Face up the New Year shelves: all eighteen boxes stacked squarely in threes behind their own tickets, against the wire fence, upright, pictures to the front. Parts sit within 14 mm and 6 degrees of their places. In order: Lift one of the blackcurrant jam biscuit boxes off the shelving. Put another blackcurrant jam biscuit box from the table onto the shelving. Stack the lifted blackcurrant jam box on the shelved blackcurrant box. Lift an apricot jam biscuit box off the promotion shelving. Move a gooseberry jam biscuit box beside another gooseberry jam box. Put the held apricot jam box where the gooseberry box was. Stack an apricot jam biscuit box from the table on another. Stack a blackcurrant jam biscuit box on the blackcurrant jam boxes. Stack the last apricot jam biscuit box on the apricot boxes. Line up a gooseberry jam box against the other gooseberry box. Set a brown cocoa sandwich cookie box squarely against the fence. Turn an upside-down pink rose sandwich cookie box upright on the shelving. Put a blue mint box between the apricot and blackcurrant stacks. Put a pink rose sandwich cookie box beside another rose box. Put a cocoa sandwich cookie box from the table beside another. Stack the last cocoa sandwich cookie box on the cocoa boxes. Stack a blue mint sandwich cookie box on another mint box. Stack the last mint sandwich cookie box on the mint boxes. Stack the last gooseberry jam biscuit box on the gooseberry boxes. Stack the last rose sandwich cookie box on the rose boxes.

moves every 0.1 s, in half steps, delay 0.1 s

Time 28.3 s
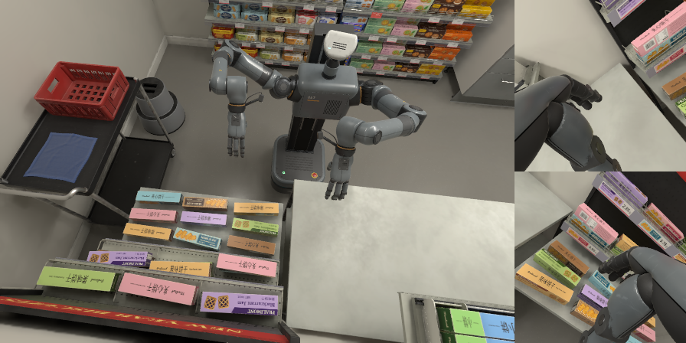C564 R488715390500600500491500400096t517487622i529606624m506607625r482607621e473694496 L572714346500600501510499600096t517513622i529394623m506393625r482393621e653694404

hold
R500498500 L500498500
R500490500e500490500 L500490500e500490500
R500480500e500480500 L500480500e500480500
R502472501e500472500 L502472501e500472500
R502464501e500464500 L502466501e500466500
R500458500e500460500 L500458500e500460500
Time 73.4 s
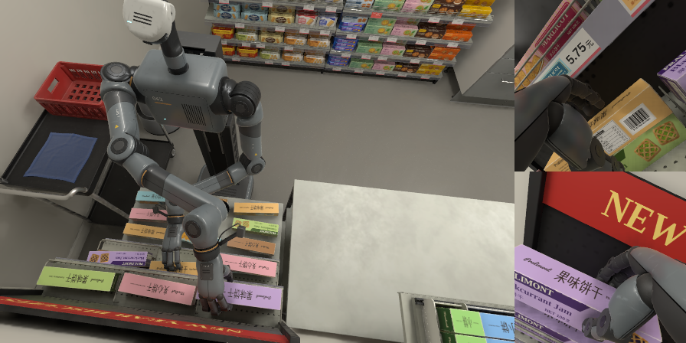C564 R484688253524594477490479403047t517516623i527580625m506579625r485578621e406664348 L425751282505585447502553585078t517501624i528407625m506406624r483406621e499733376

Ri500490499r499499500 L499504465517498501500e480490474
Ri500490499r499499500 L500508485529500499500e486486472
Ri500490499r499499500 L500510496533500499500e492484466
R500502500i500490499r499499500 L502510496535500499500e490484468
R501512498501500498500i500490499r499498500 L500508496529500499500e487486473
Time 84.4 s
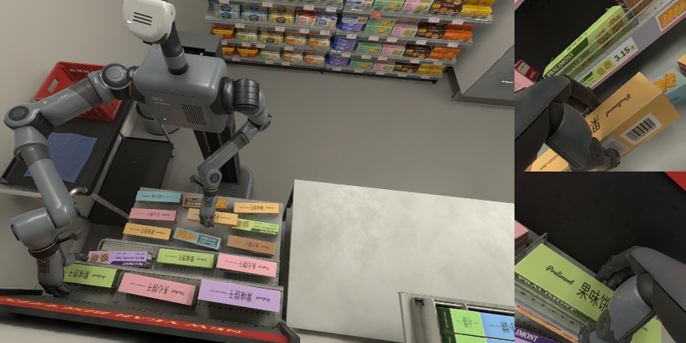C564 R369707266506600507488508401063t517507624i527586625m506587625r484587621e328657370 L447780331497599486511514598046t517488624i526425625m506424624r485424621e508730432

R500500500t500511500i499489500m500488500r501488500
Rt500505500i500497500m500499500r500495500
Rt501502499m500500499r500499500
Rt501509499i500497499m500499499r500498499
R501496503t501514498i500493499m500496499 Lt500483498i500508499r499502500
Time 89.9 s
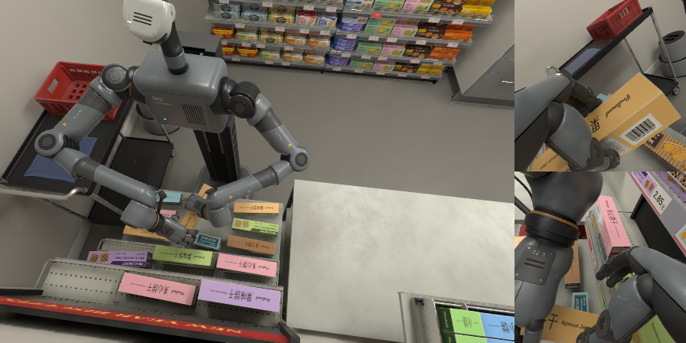C564 R436738313505593537579520441076t516500624i528592625m506593625r483593621e342674359 L442754337483597518587523457046t517488624i526425625m506424624r485423621e541709368

R493514538497468492500 Li501508499r499502500
R497508518497484497500 Li501508499r499502500
R500502506 Li501508499r499502499
Li501508499m500505499r499503499
Li501508499r499502499
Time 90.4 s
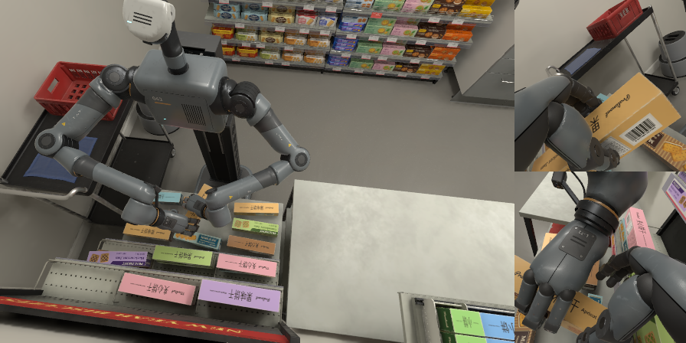C564 R435741320502594535589514457076t516500624i528592625m506593625r483593621e339677362 L442754337483597518587523457046t517488624i526425625m506424624r485423621e541709368

R500502500 Li501508499r499502500
R502518505503502499500 Li501508499r499502500
R504536512503504497500 Li501508499r499502500
R504546517 Li501508499r499502500
R504546517500502500500t501502500i500499500m500498500r500497500 Li501508499r499502500
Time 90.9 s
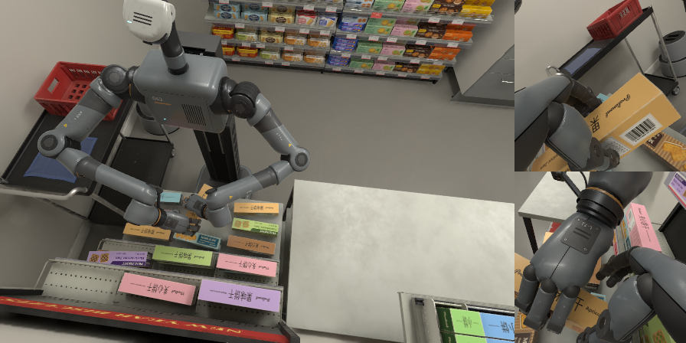C564 R436746321504593537589514456076t516500624i528592625m506593625r483593621e339679363 L442754337483597518587523457046t517488624i526425625m506424624r485423621e541709368

R502540516t501508500i499493500m500492500r501491500 Li501508499r499502500
R501532513t500511500i499490500m500489500r501488500 Li501508499r499502500
R501520507t500511500i499490500m500488500r501488500 Li501508499r499502500
R501506503t500510500i499490500m500488500r501488500 Li501508499r499502499
Rt500510500i499489500m500489500r500495500 Li501508499r499503499
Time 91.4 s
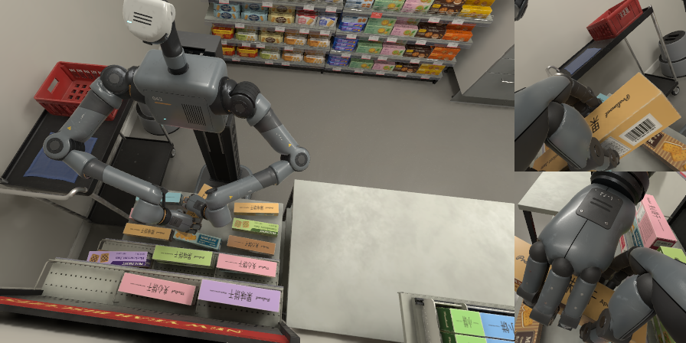C564 R436754324504593537588514455054t517511624i527582625m506581625r484580621e339684364 L442754337483597518587523457046t516488624i526425625m506424624r485423621e541709368

Rt500509500i500495500m500498500r500501500 Lt501488499i501506499m500504499r499502500
Rt500499500i500499500m500498499r500499500 L502500501t501496500i500502500m500502500r500501500
Rt501505499i500497499m500497498 L503502499t501501500i500499500m500499500r500500501
Rt501510498i499492498m500494498 Lt501501500i500499500r500499500
Rt501516497i499491498m500494498r500498500 L503498499t501502500i500498500m500498500r500498500
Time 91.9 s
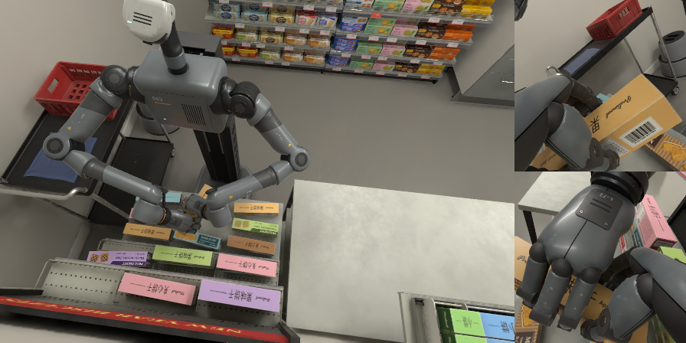C564 R436754324504593537588514455048t517513624i526578625m506578625r485577621e339684364 L442754337483597518587523457050t516489624i526423625m506422625r485421621e541709368

Rt500515498m500494499r500497500 L503496497t500502500i500498500m500498500r500498500
Rt500516498i499490499m500493499 L505492498t500505500i501493500m500494500r500495500
L506476496t500509500i501488500m500488500r499491500
L509458493500498500500t501500500i500495500m500494500r500496499
Rr500497499 L518442488503490499500t501501500i500496500m500495500r500495499
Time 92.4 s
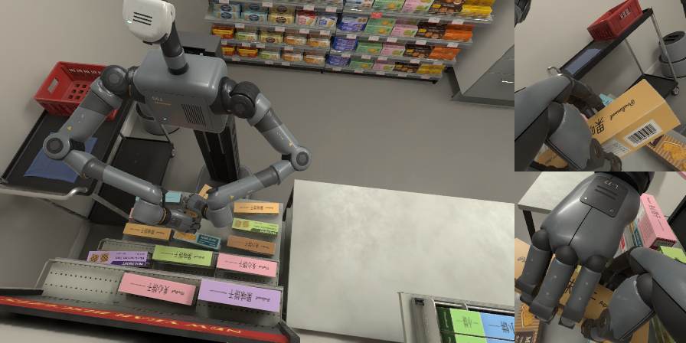C564 R436754324504593537588514455046t517514623i526576625m506577625r485577621e339684364 L443751336483597518587523457066t516496624i527414625m506413625r484413621e541708367

L531440487507478499500m500500499r500499500
L547466491510462496500
R500496500500502500500 L562496496513448495500
R490484498495510496500 L572516498516442494500
R476468496489518491500 L578526500514440493500m500500501
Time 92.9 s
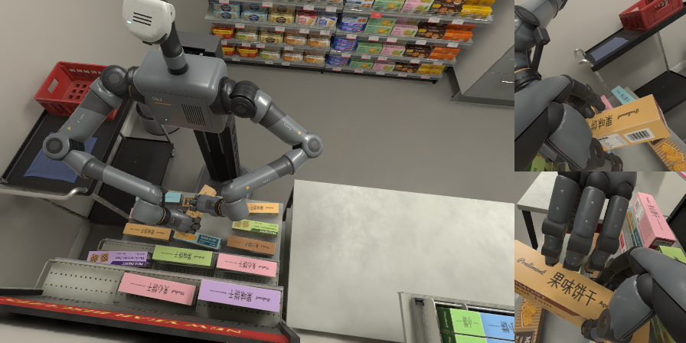C564 R436754324505593536588514454046t517514623i526576625m506576625r485576621e339684364 L455742333480596520597523489066t517495624i527412625m506412624r484412621e552700376

R455450494482532486500 L579536503512442492500
R441434491477542482500 L575546507513442490500
R433424489476546479500 L573554511512442488500e523462581
R429420483476548479500 L576562515510442487500t500499500e516466580
R428418476478548480500 L574564520507442488500
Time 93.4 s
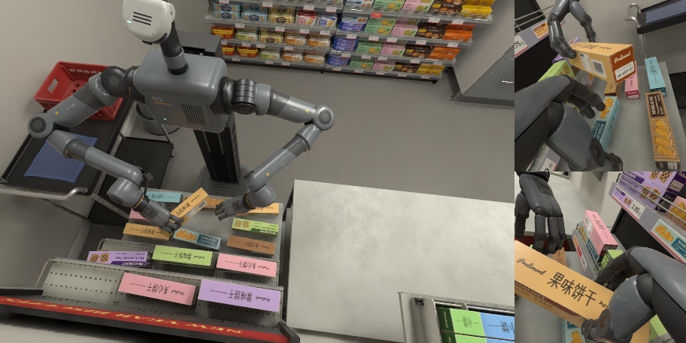C564 R423738320527595512567490426046t517514623i526576625m506576625r485576621e323680382 L476754334477595520589512545066t517495624i527412625m506412625r484412621e562688398

R424418470482546480500 L572566524507440488500
R420420464486544481500 L569568527506440485500
R419424460491540485500 L566568528504442484500e462548612
R417426455496536490500 L563566531504442484500e438568623
R419426451500532494500 L563568531504440486500
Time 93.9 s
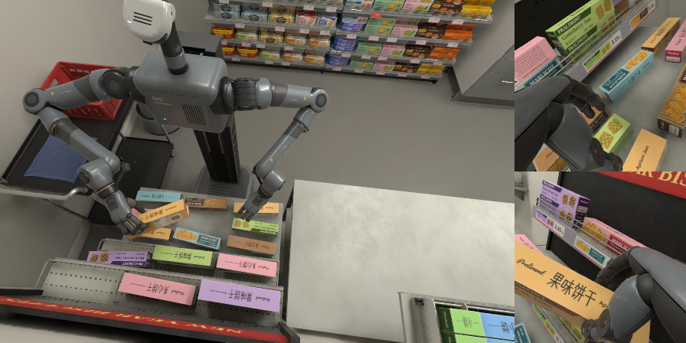C564 R402716310541590485529471409046t517514623i526576625m506576625r485576621e313675404 L495771341479597514553499585066t517494624i527412625m506412625r484412621e560688423

R418428446503528497500 L562568533504440486500
R418434442504524500500 L559564531504444486500
R416438437508522501500e501450487 L545554527503454488500e434534548
R416442430511522505500 L529538519501468492500e424536542
R420452421512520507500 L513522510502484496500
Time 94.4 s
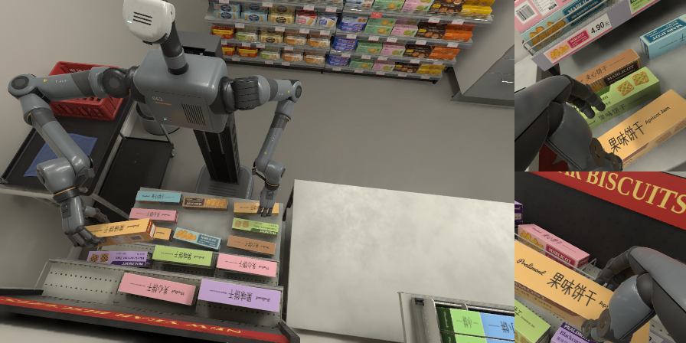C564 R380698294538590480506476403046t517514623i526576625m506576625r485576621e312662406 L510787348484598508507493600066t517494624i527412625m506412625r484412621e539702448

R424464416512518507500 L503508503501494498500
R433476411513518510500
R443484413511516511500
R459492431507512509500
R474496454504510506500
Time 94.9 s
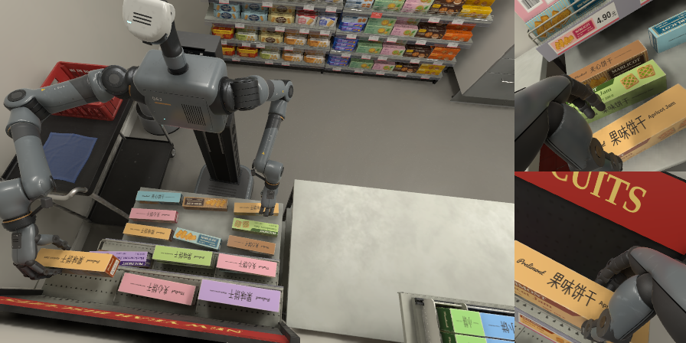C564 R361691272528595486492487401046t517514623i526576625m506576625r485576621e317661390 L511789349485599507501493600066t517494624i527412625m506412625r484412621e531706452

R488498478
R496498494499502502500
hold
hold
R502520501 L503514497
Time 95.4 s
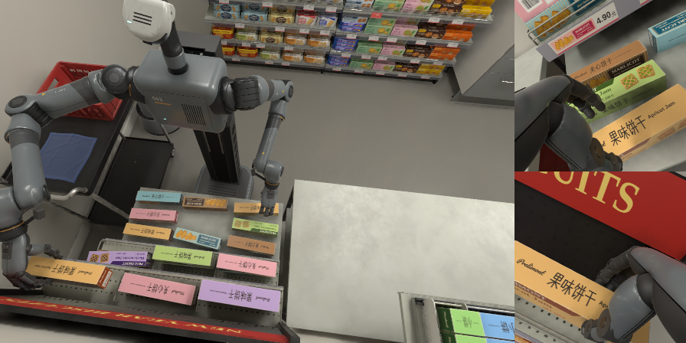C564 R359691268525596486489489401046t517514623i526576625m506576625r485576621e319662384 L511789349485599507501493600066t517494624i527412625m506412625r484412621e531706452

R502540501502500501500 L503530497499498502500
R502550496508498501500 L503538497
R499550493515498500500 L503540499
R500546489522500498500e519504469 L503540499
R499538487528500496500e526496459 L501538498t500498500i500501500m500503500r500502500
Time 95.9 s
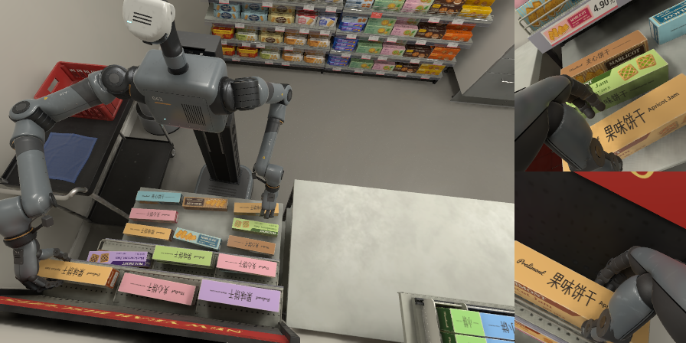C564 R359702267525597494490496401046t517514623i526576625m506576625r485576621e320665382 L512797349484598507501493600066t517494624i527412625m506412625r484412621e530709449

R499530491523500497500e523502466 L500532500t500492500i499506500m500508500r501508500
R502522496514500497500t501512499i500494499m500496499r500499500e515508480 L499526502t500488500i499510500m500512500r501512500
R499508502506500500500t500504500i500498500m500499500e506500490 L499512502t500489500i499510500m500512500r501512500
Rt500499500i500501500m500501500r500501500 L499504502t500495500i499510499m500506499r500505500
R500498506t500499500r500501500 Lt500498499i500500499m500500499r500501500
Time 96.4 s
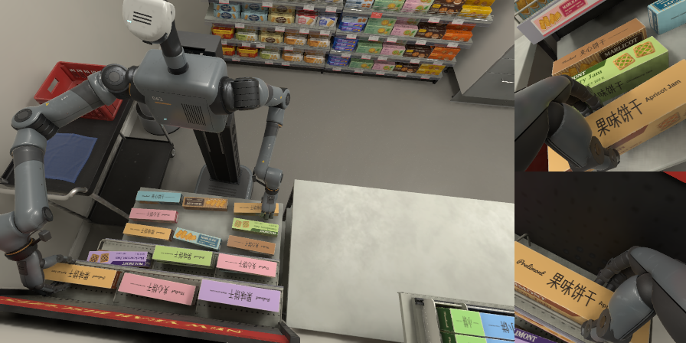C564 R359708266526596509490511401048t517513624i526576625m506577625r485576621e325665374 L512804348484598507501493600048t517487624i526422625m506422625r485422621e528712447

R500494504498500499500t500499500i500502500m500502500r500502500 Lt500491499i500501499m500501499r500501499
R500482504488500502500t500498500i500502500m500502500r500503500 Lt501484498i500503499m500502499r500502499
R501466509475500503500t500495500i501507500m500507500r499506500 L502498501i500506499m500504499
R505452530466498503500t500492500i501510500m500510500r499509500 L502482501499500502500t501483498i499508499m500507499r500502500
R514448554461494505500t500499500i500503500m500503500r500503500 L502460501500500506500i499509499
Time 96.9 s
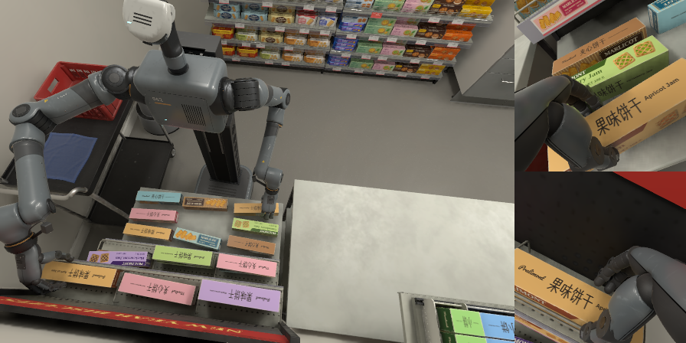C564 R359703267525597497490499400057t517508624i527582625m506582625r484582621e322665379 L512803348484598507501493600046t517485623i526422624m506422624r485422621e528712447

R539468579459480505500t500497500i500505500m500505500r500505500 L500438500501498509500t500485498
R559498596459466505500t500494500i501508500m500508500r499509500 L497424497501500509500
R561536599463466506500 L479420478503504508500
R549568590468474504500 L456424455506506507500
R530600569476484501500 L435430432507508505500
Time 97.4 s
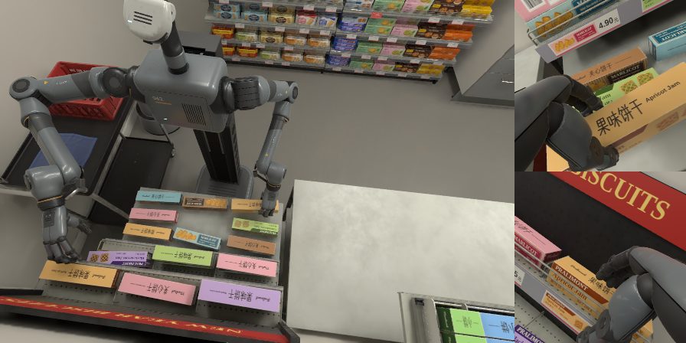C564 R371701289524591466512463408076t516500624i528593625m506593625r483593621e312663404 L509786346477597509503492600046t517485624i526423624m506422625r485422621e536705448

R510620550482494501500 L421438424507508503500
R492630536487506501500 L416442421508508501500
R480632528489516500500 L413442423506508502500
R471626523493522501500 L413442427504508502500
R472616521494524504500 L413442429504506502500
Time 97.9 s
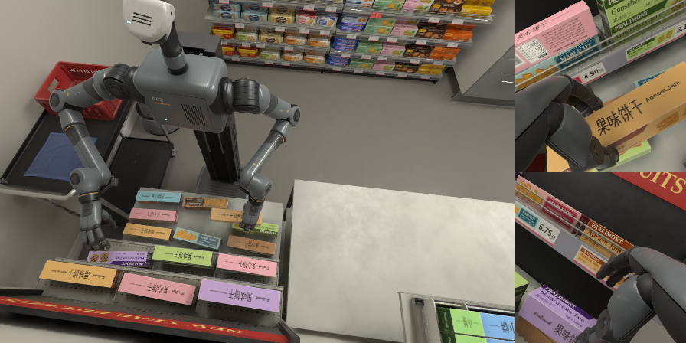C564 R370732300522585452510450414078t516499624i528594625m506594625r483594621e316693422 L487769326476596516510486598046t517485624i526423624m506422625r485422621e538717428

R476594516497520503500e565590547 L411436433502504501500
R483564510497514501500 L411432437502504501500
R492530503499506502500 L413428444500504500500
R497510501 L411424450497502501500
L413422455496502500500
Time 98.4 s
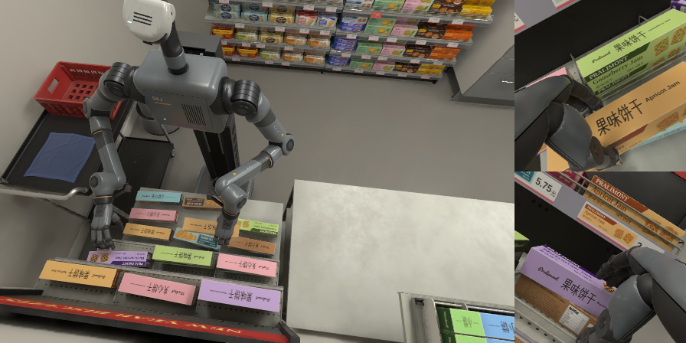C564 R366750302514584448500447415078t516499624i528594625m506594625r483594621e331714432 L463751309477595519515484598046t517485624i526423624m506422625r485422621e531727397

L411420459496502500500
L410416460494500500500
L412416461494500500500
L412416461493500501500
L411418463495500502500
